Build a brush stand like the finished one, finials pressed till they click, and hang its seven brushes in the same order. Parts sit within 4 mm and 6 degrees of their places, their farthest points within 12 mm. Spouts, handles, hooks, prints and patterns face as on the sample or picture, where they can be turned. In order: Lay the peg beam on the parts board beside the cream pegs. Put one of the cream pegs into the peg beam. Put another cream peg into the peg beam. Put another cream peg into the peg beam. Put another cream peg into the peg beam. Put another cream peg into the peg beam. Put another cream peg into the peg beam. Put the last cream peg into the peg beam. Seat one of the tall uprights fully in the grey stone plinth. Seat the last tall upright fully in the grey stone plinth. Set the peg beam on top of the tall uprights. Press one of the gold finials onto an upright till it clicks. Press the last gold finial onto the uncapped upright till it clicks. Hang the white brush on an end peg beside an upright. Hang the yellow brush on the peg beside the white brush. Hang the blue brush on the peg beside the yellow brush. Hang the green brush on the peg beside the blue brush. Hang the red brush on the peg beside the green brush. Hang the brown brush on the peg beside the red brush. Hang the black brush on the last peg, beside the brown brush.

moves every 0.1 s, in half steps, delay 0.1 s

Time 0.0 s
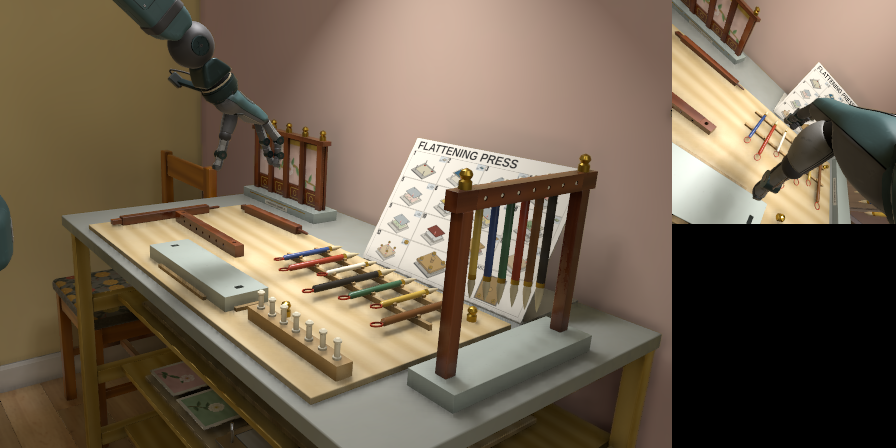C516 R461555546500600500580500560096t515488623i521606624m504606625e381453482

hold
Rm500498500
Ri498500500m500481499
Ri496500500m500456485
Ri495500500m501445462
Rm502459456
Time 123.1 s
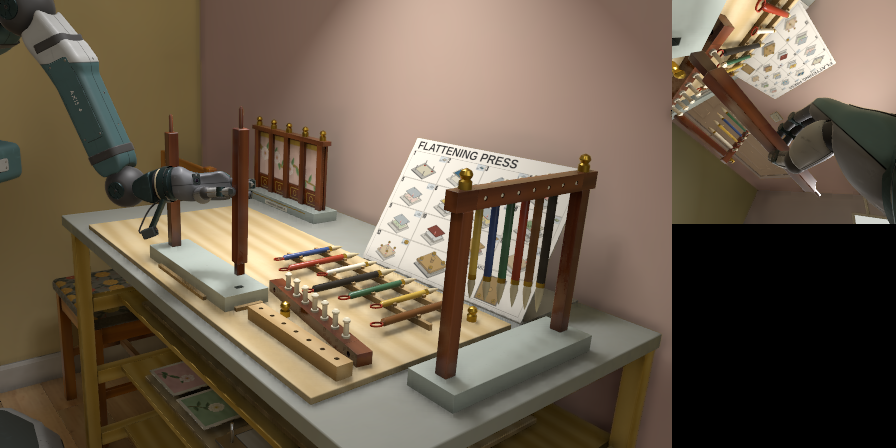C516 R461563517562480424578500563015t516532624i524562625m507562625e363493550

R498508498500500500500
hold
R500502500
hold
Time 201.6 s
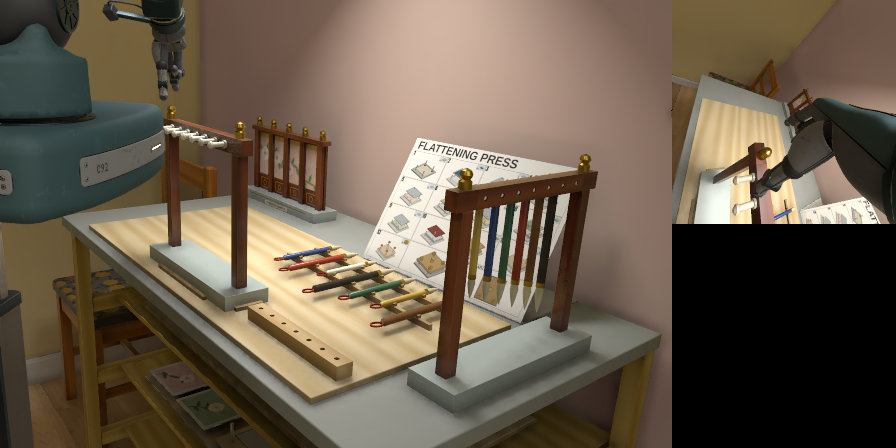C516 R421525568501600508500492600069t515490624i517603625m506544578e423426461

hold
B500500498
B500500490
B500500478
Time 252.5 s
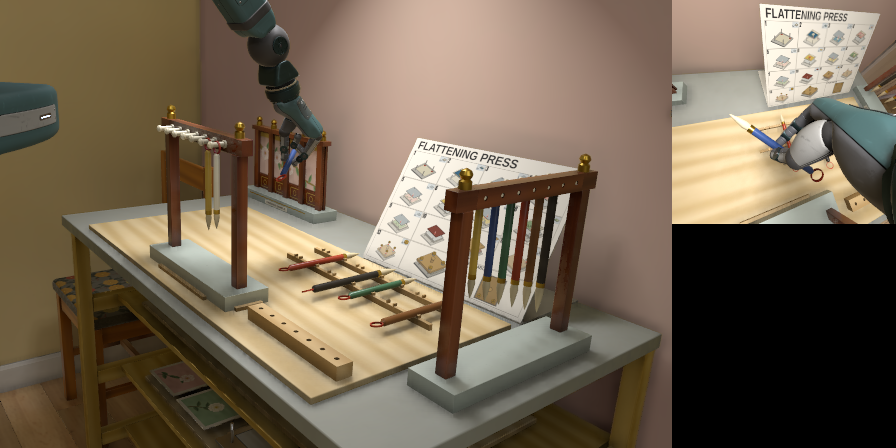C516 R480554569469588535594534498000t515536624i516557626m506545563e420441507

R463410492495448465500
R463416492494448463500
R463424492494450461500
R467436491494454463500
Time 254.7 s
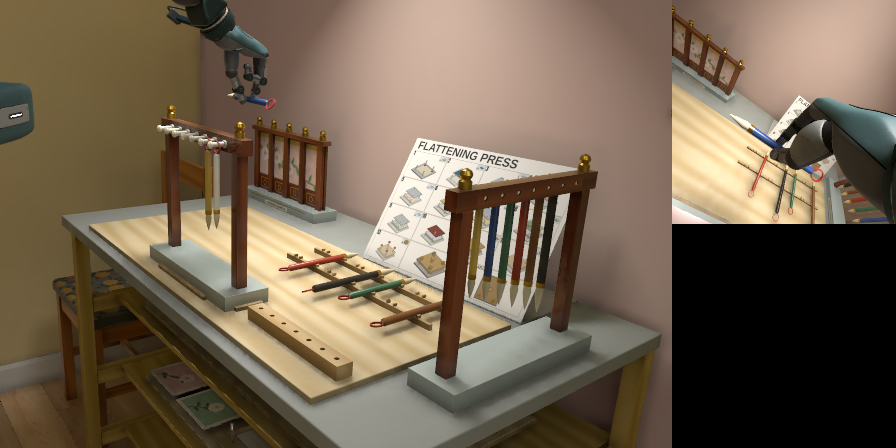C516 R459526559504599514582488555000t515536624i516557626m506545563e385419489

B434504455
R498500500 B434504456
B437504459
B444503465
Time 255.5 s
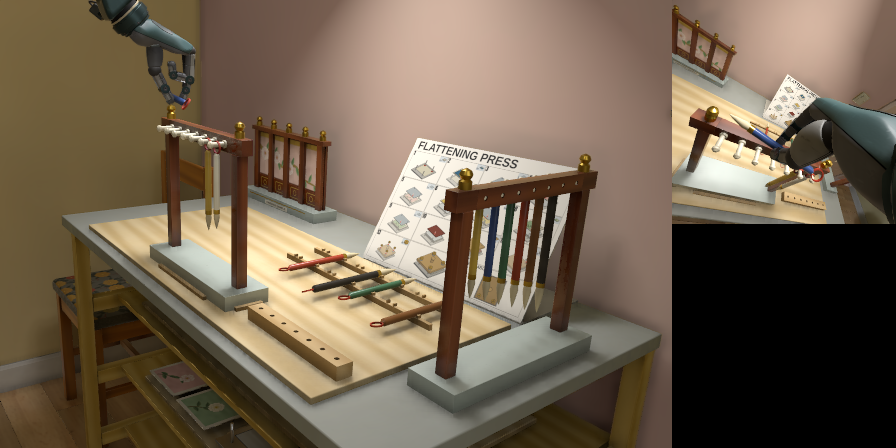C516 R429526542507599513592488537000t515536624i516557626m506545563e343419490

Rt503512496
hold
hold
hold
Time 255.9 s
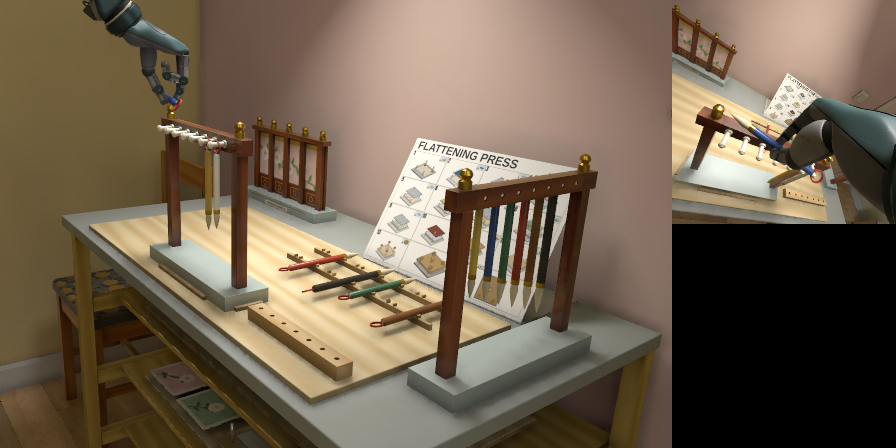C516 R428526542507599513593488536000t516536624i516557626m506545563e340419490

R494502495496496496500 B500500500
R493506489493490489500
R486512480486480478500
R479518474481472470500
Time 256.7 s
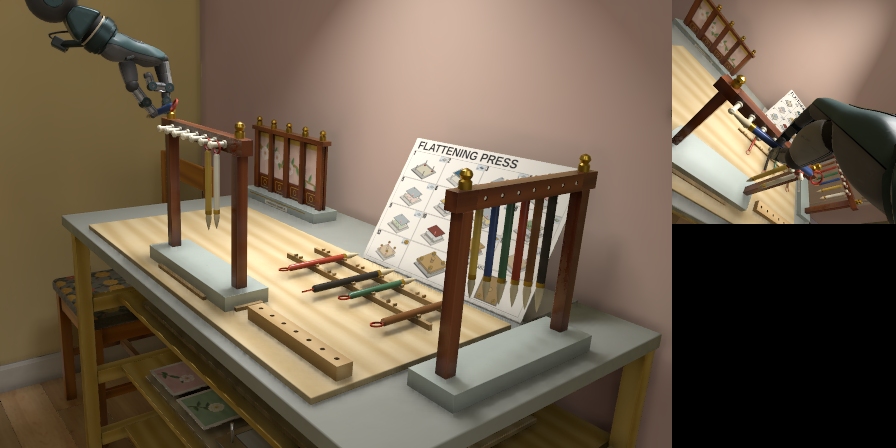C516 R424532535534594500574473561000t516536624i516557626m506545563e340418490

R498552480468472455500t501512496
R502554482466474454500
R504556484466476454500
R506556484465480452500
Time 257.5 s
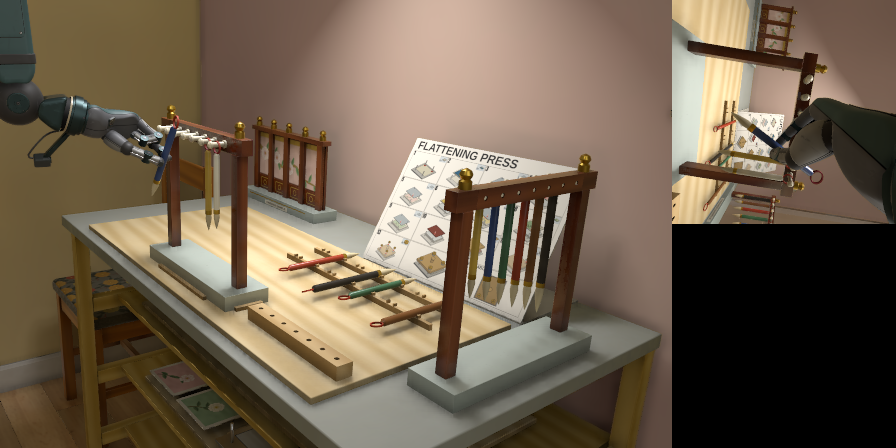C516 R427552527586548484529478593000t516536624i516557626m506545563e366442502

R517550492468494457500
R521542496473496465500
R524528504480498476500
R523514512489498487500
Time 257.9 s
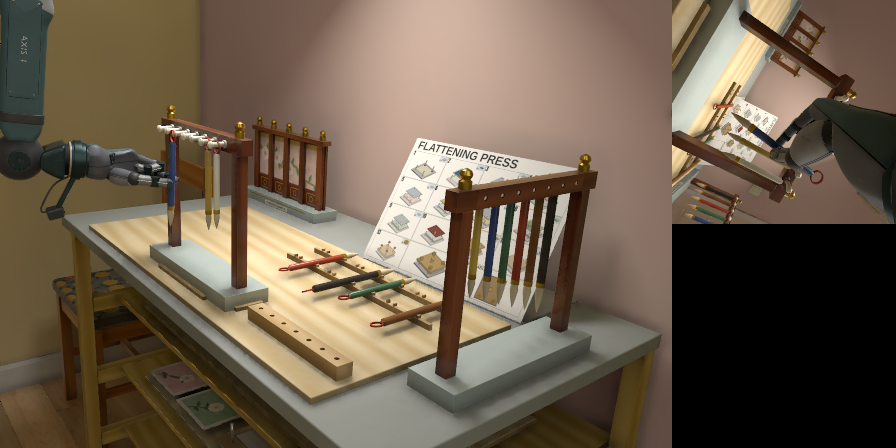C516 R430562525597516482520493598000t516536624i516557626m506545563e377462507

R519504514
R513500509
R507500507500500500500
hold
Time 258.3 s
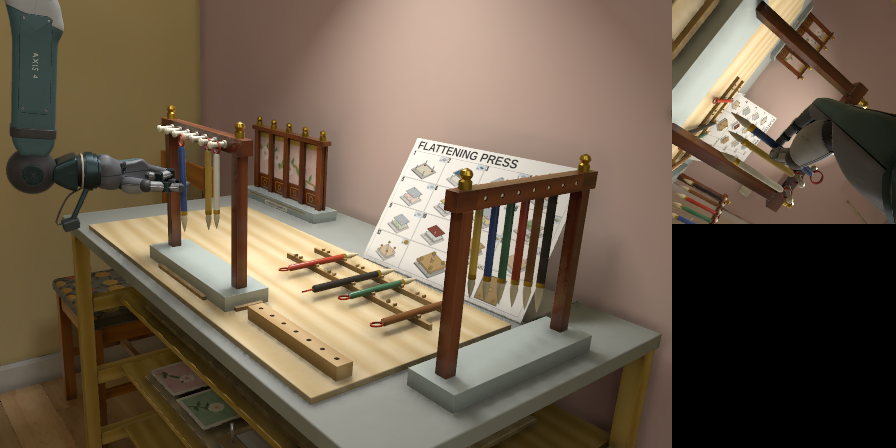C516 R434563527598509482519497598000t516536624i516557626m506545563e378466508

hold
R500498500
hold
hold
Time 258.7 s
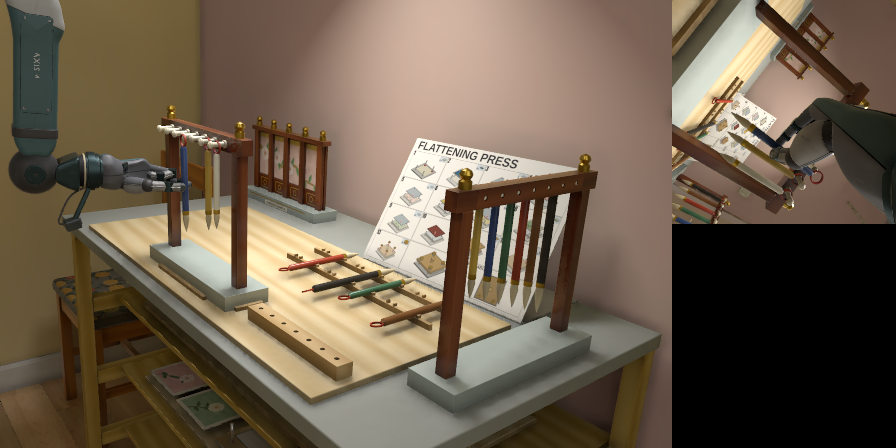C516 R435563528598509482518497598000t516536624i516557626m506545563e378467508

R504500502494500499500
R505498507490498501500t500512496i502487495
R509498509
R511498509
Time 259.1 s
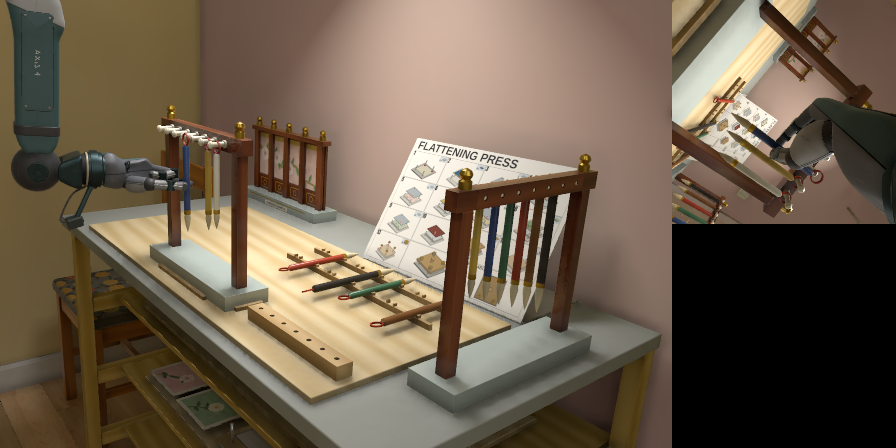C516 R436563528598509482518501598000t515536624i516557626m506545563e377466508

R513500509
R513500509
R513504511
R515506512
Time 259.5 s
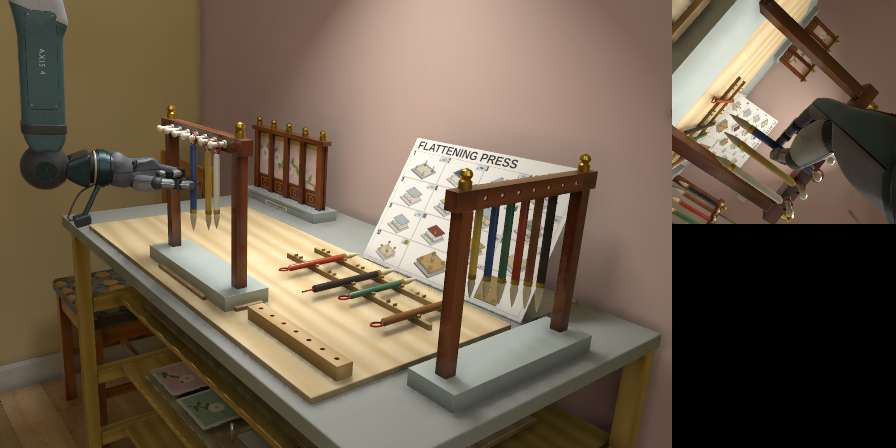C516 R439563530598509482518501598000t515536624i516557626m506545563e377465508

R511504509
R506502505500500500500
hold
hold
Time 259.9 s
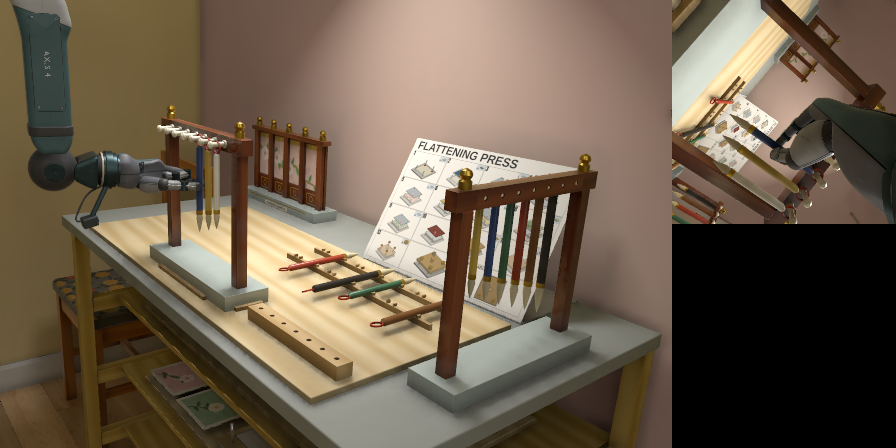C516 R441564532598509483517501598000t515536624i516557626m506545563e377466509

hold
R498500498
R499500494t501509498i502491497
R499502494t500503499i500497499
Rt500499500i500501500
R500502500t500497500i499503500
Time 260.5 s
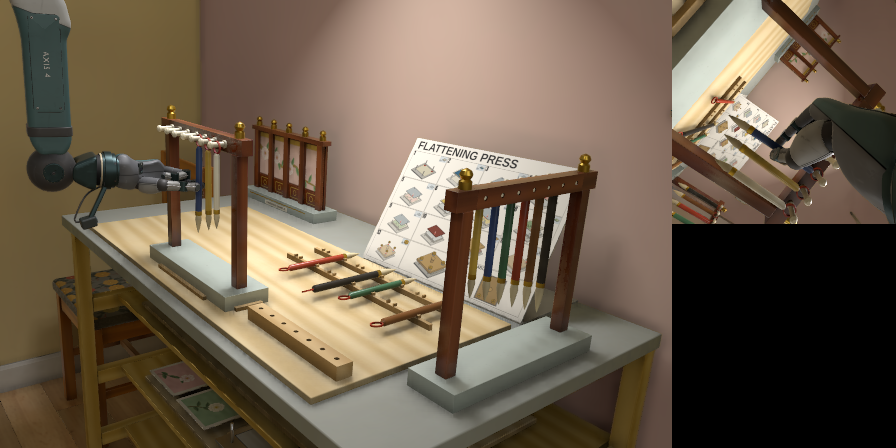C516 R440564531598509482518501598001t515535625i516557626m506545563e378467509

Rt500495500i499505500
hold
Rt500498500m500500502
Ri500502500m500497504
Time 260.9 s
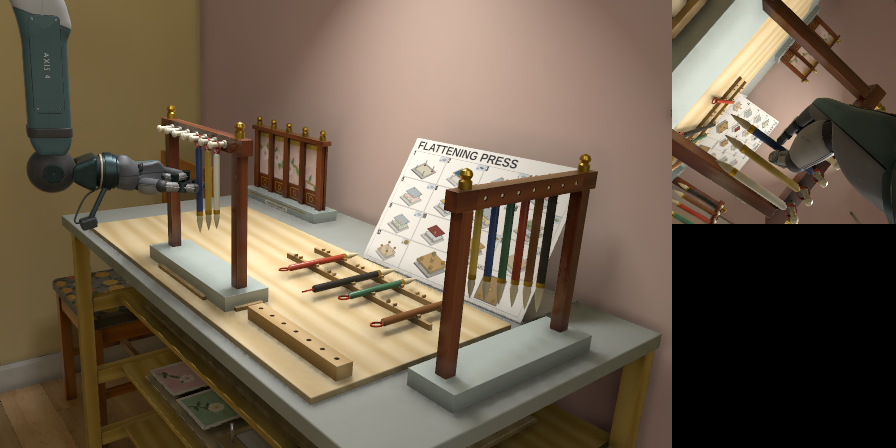C516 R440564531598509482518501598008t515531625i515562626m506545563e378467509

Rm500499507
R496500500m500500504
R480500502500498500500m500500503
R464500502502496502500m500500502
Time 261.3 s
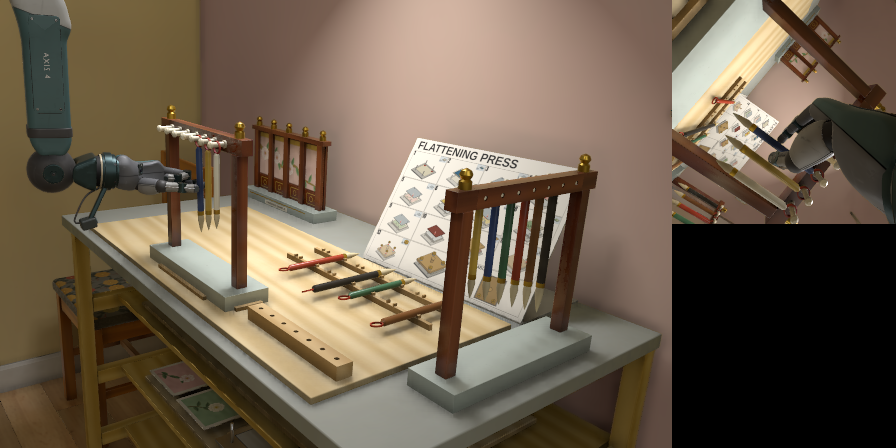C516 R440564531598509482517501598008t515530625i515564626m506543569e378467509

R453500489513500515500m500500502
R457502471523506529500m500500502
R479506454532516539500m500500502
R506506444538524544500m500500502
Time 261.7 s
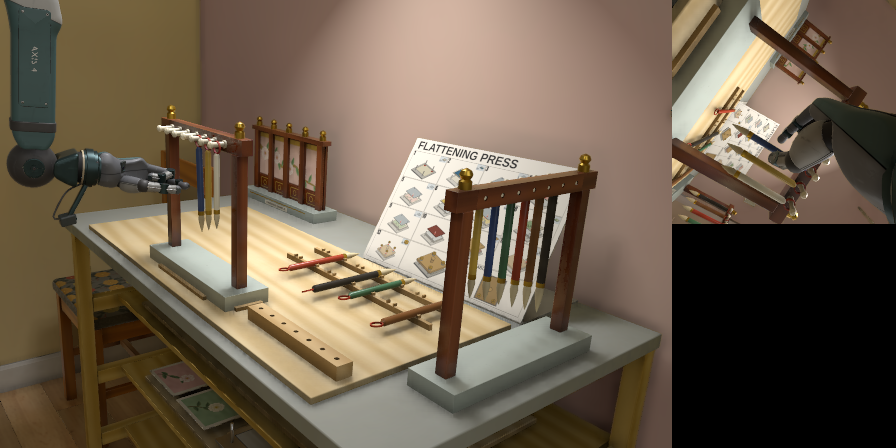C516 R432565529597520483518495598008t515530625i515564626m507543571e376463509

R524506440540528544500m500500502
R532506439540532542500m500501502
R536506439540534540500
R541506438540536540500
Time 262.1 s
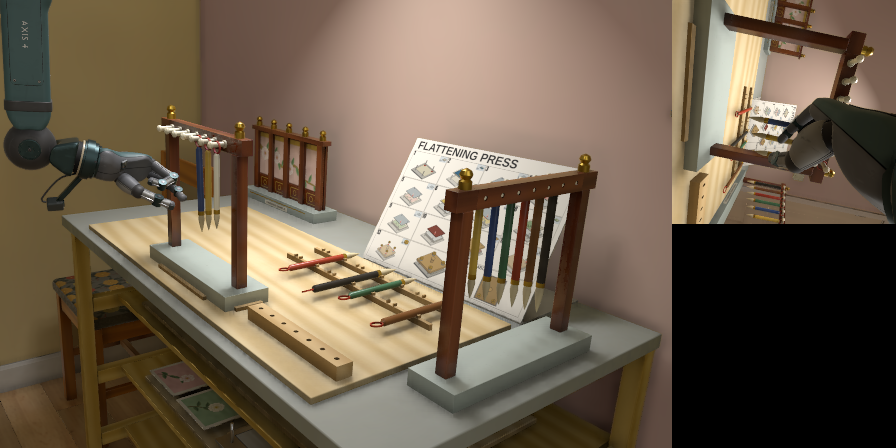C516 R434568517581554477540478589008t515530625i515564626m507543573e376455500

R541508438540538538500
R541508438541540534500
R543508438541542532500
R543508438539542532500
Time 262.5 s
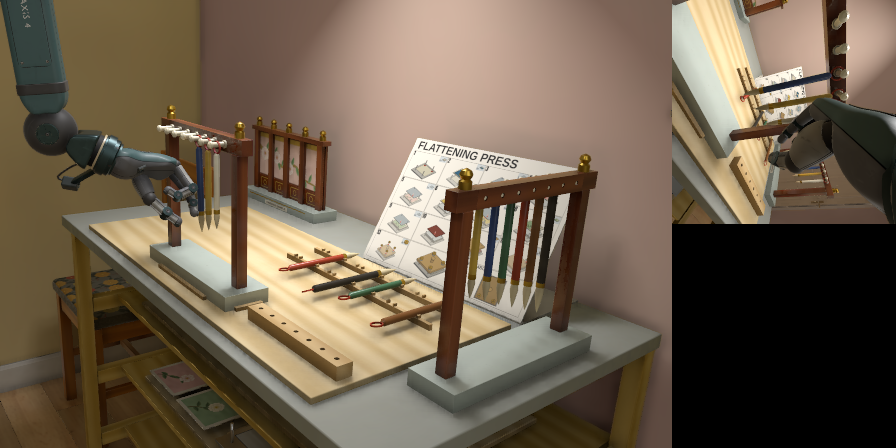C516 R441571505556580478569470566009t515530625i515564626m507543574e376449490

R543508438539544530500
R541508438539546528500
R541510436537546528500
R541512436538548526500
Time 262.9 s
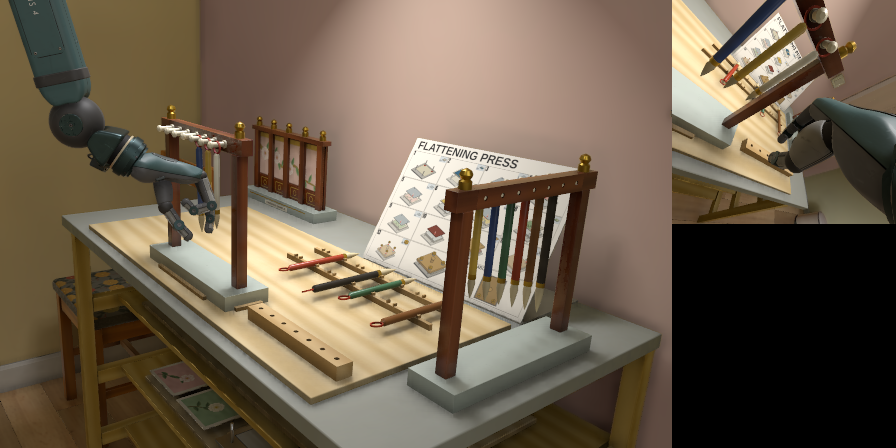C516 R449573493532594489591473532009t515530625i515564626m507544574e377448482

R541512436538550524500
R539512436536550524500
R539512434534550522500
R537514433534552520500
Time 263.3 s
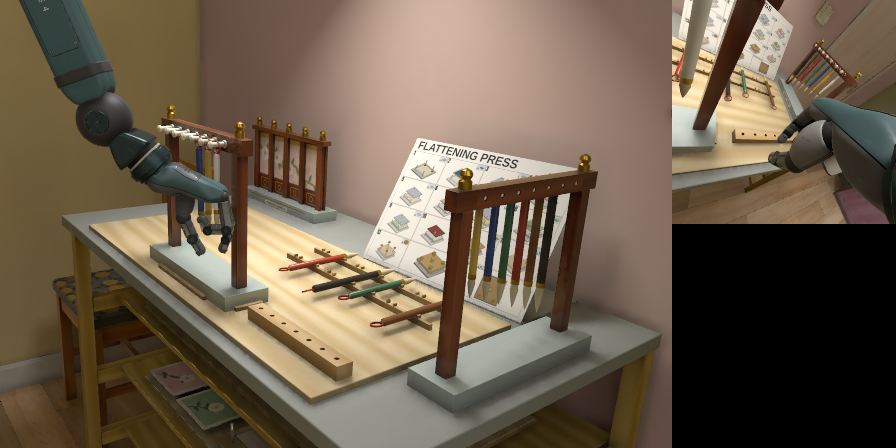C516 R457576481513599508599488492009t515530625i515564626m507544574e379451474

R537514433534554520500
R535516437532552517500
R532514441529548515500
R525514450523542512500
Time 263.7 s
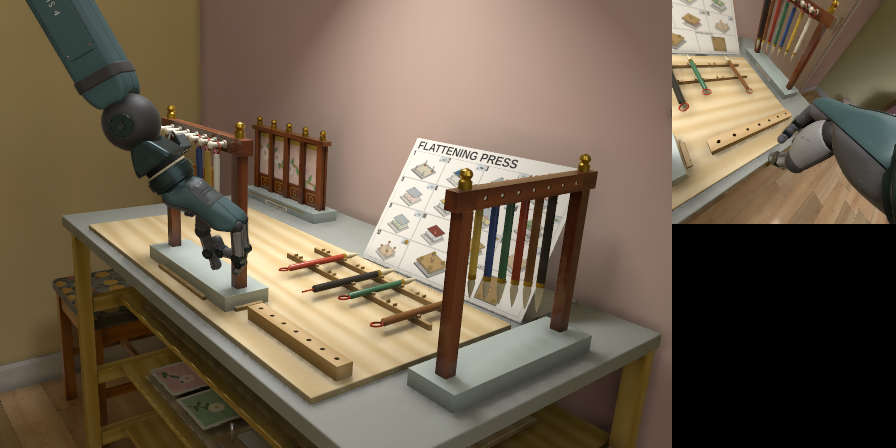C516 R465579469506596529589508456009t515530625i515564626m507544574e382457467

R518510460517534510500
R511508471512524505500
R506506482508514503500
R503504490504508500500
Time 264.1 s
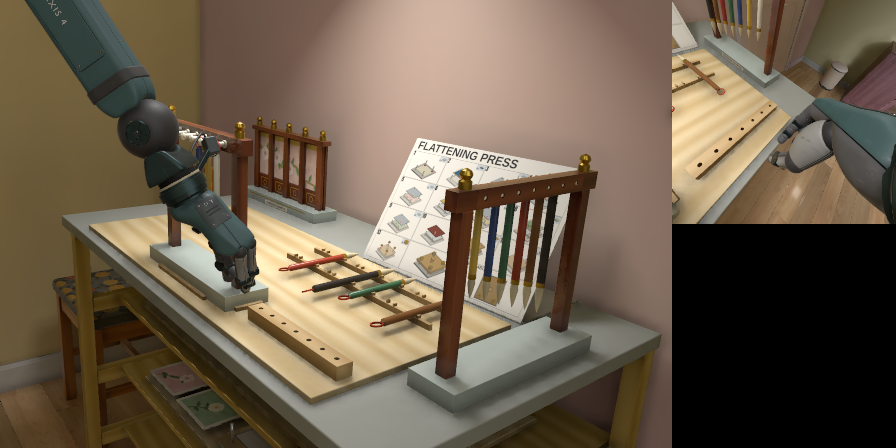C516 R469581461507591540575522437009t515530625i515564626m507544574e384461463

R503500494502504500500
hold
hold
hold
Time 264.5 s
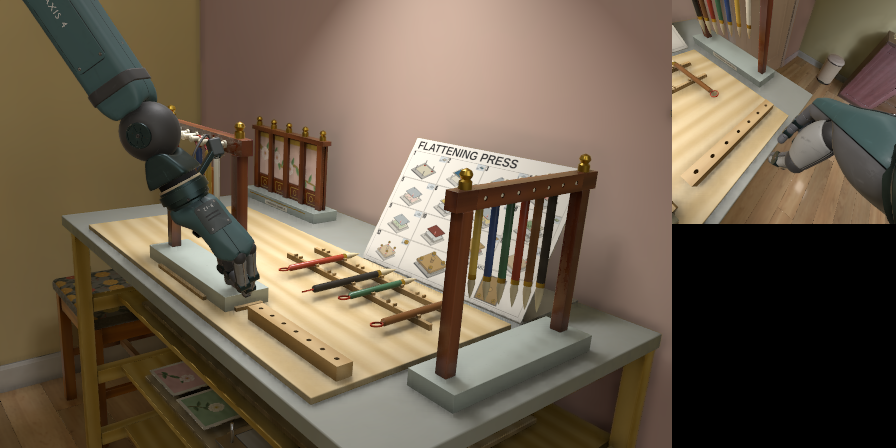C516 R469582460508590542572524434009t515530625i515564626m507544574e384462462

R500500500 B504500504
B513500516
B526501532
R504504502 B539502547
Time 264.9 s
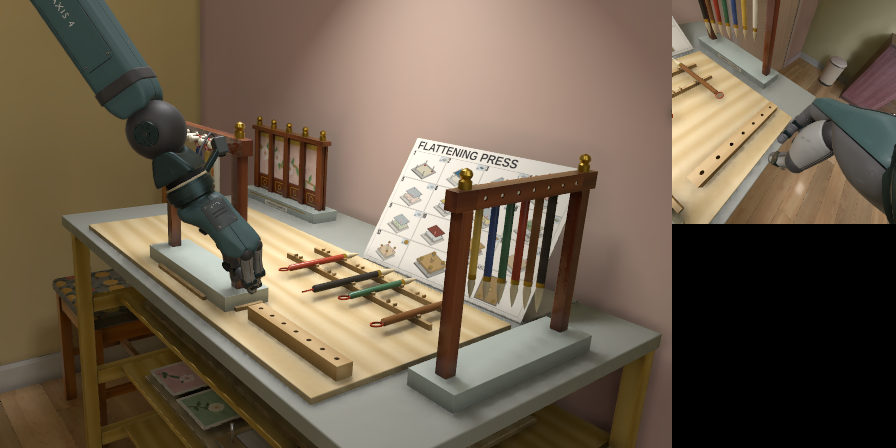C516 R472581464508590542574523436009t515530625i515564626m507544574e386462463

B550502558
R502502502 B557503566
B562504573
B563504575
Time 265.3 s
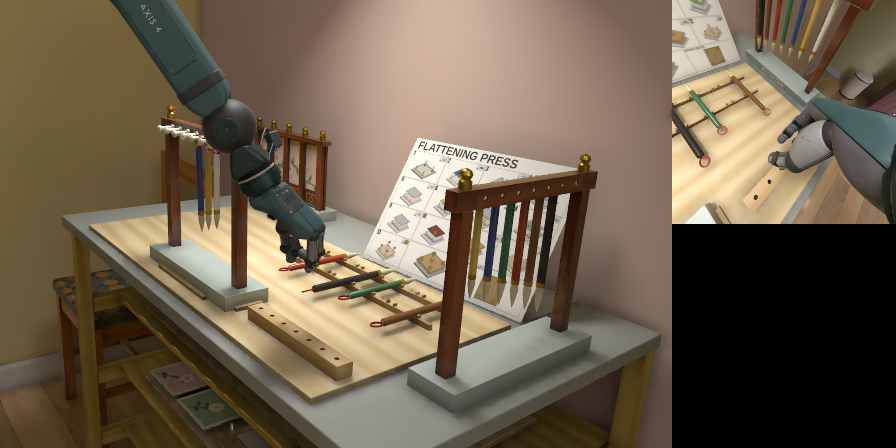C516 R493582491500590543584524450009t515530625i515564626m507544574e406462473

R500500502 B562504572
B556504566
B548503557
B537502543
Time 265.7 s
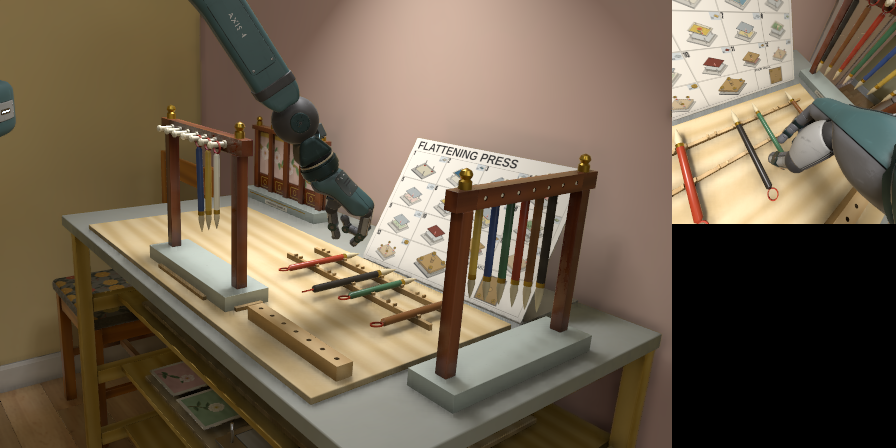C516 R510582526491590542592524469009t515530625i515564626m507544574e429462492

R498498498 B524501528
B511501513
R498496496
hold
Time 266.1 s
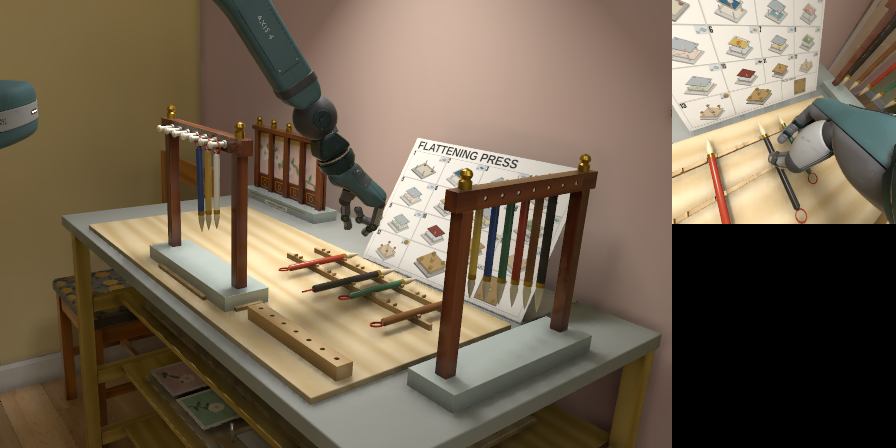C516 R515582539488591541594524475009t515530625i515564626m507544574e438462501

hold
hold
hold
hold
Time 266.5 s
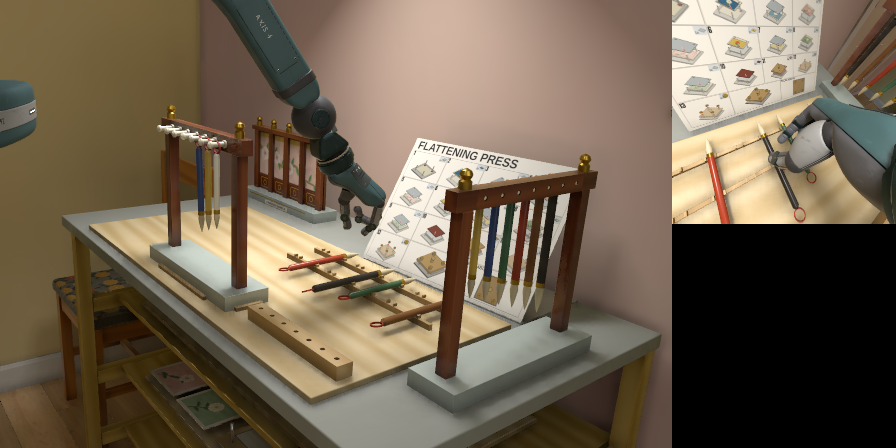C516 R514582538488591541594524475009t515530625i515564626m507544574e437462501

hold
hold
R505506494504508502500 B500500500
R511512487508518505500
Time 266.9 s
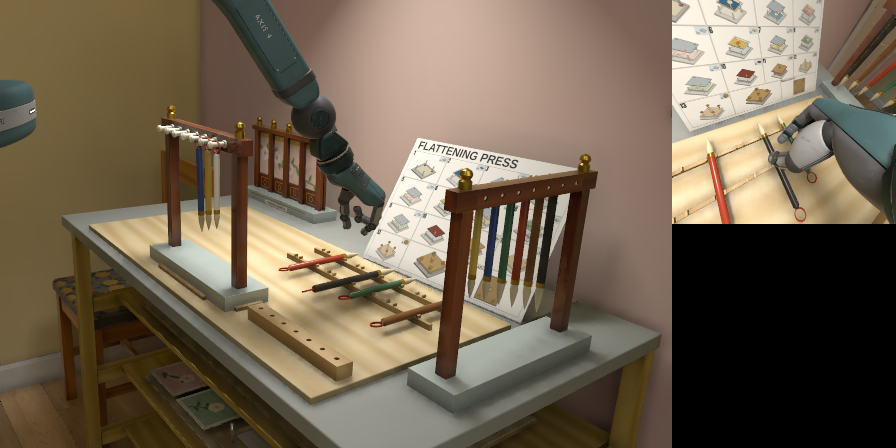C516 R514582538488590541594524475009t515530625i515564626m507544574e437462501

R523524476511532511500
R532534467517544514500
R538542462520554516500
R538544460520558516500
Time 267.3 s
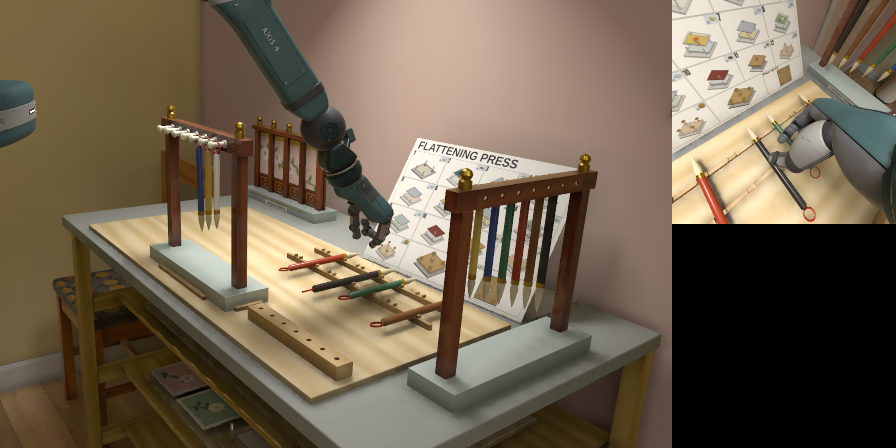C516 R519587534493585552582534455009t515530625i515564626m507544574e440467499

R536544459518556516500
R532540465517550514500
R523538474511536509500
R514536481508522505500
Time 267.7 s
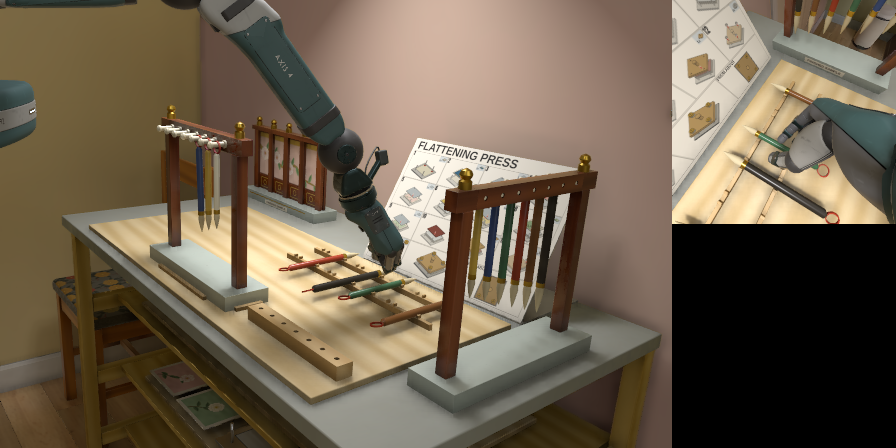C516 R527596527506577563556550434009t515530625i515564626m507544574e444478496

R507528491
R502518496
R500508498500500500500
R500502498
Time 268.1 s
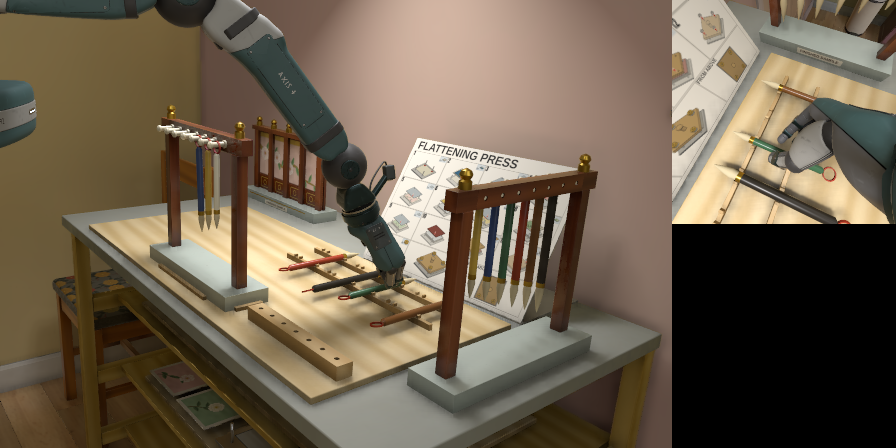C516 R528601526509576564551552431009t515530625i515564626m507544574e445485495

hold
hold
R502514502
R501528506
R501530510
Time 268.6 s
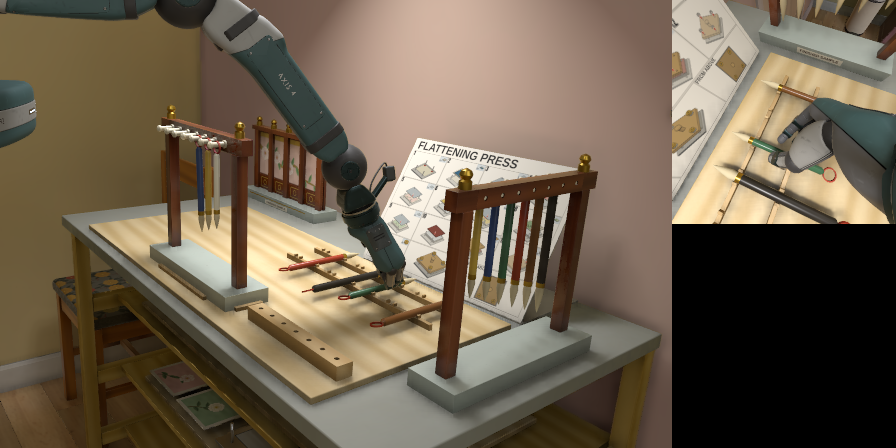C516 R528602526509576564551552431009t515530625i515564626m507544574e445486495

R503520510500498500500
R501512508
Rt500506500i500494500
R500502502
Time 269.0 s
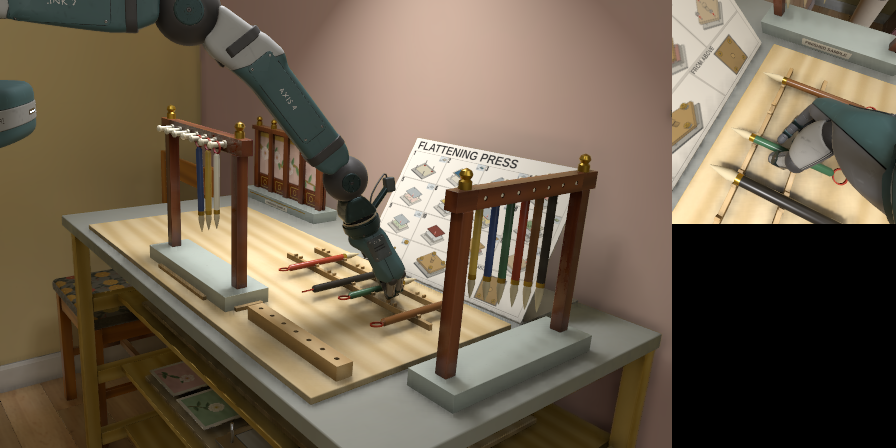C516 R529607528508576564551552432009t515530625i515564626m507544574e446491496

R500502502i501493500
Rt501500500i501493500
Rt501504499i501496499
Rt501509497i501492497m500500498
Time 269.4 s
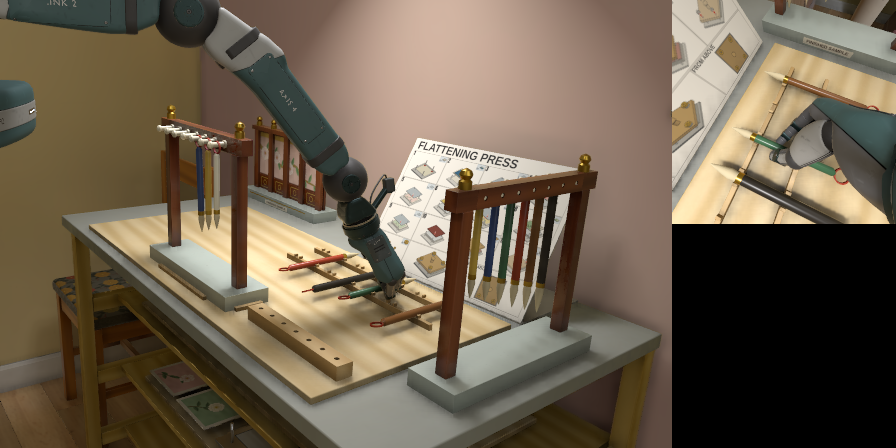C516 R529607528508576564552552432002t515534625i516558627m507544574e445492496

Rt501514495i502490495m500500497
Ri502489495m500500497
Rt501513496i502487495m500500497
R500498500m500500497
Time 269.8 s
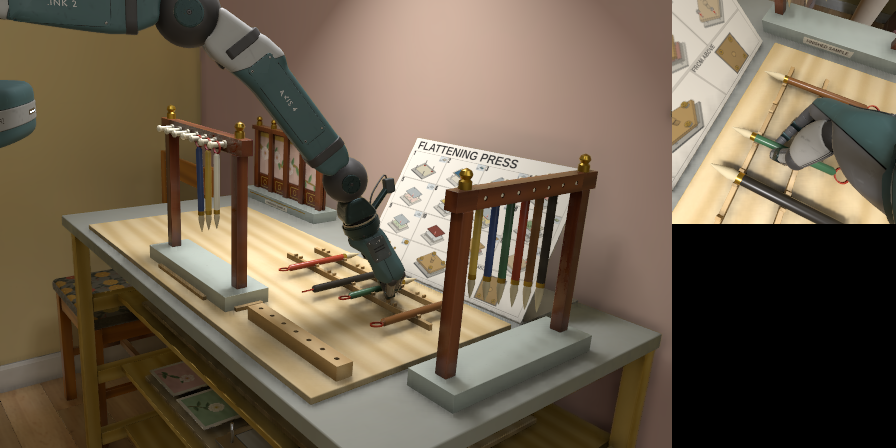C516 R529607528508576564551552432000t515536624i516557626m507544571e445492496

R500484500m500500497
R500464500m500500497
R496432498498494498500
R490406495497488494500m500500497
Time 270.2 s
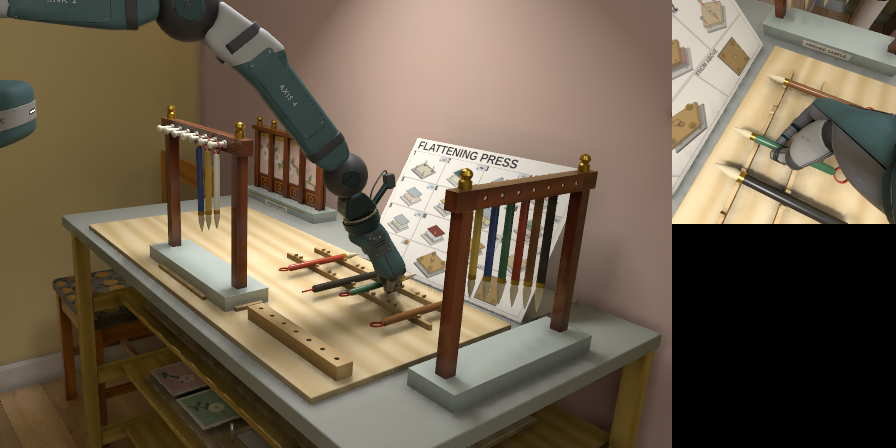C516 R529604528508576564552552432000t515536624i516557625m507544568e445489496

R483388490491478487500
R477382490487468485500m500500497
R473380489486464482500
R471380489484462480500
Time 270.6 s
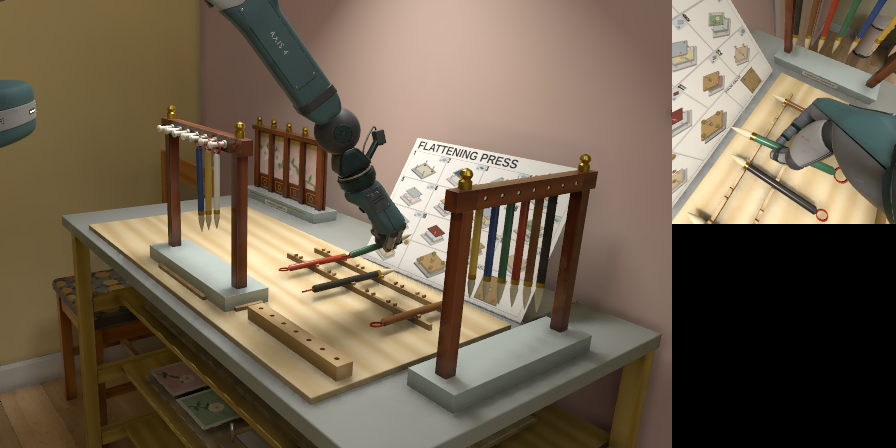C516 R526583526505579561565544438000t515535624i516557625m507544565e441467494

R467384487482460478500m500501498
R465386486480460478500
R465390486478460478500
R465392488476462477500
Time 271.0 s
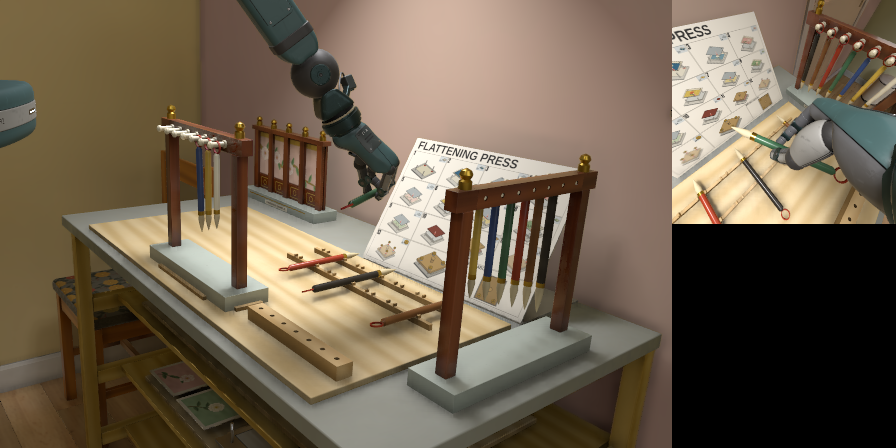C516 R519558522503586552586525454001t515536624i516557625m507545563e431445491

R463394488476462477500
R461398488474462479500
R463414488474466481500
R465430488476470481500
